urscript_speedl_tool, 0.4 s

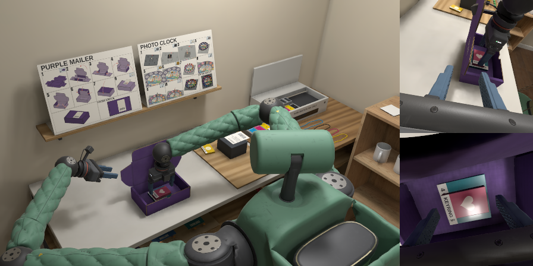R -125 1229 1407, -5 100 7, 81 0 58, 96. L -328 1104 1349, 72 49 49, 58 -4 -81, 45. Base. Camera 1285, 2 55 84, 100 -4 0

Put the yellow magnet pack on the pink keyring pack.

speedl(in_tool([0.034, 0.241, -0.144, 0.06, 0.02, -0.66]), a=5) # right
rq_move(32) # right
speedl(in_tool([0.003, 0.002, 0.001, 0.00, 0.00, 0.00]), a=5) # left
rq_move(151) # left
set_base([0.000, 0.000, 0.000])
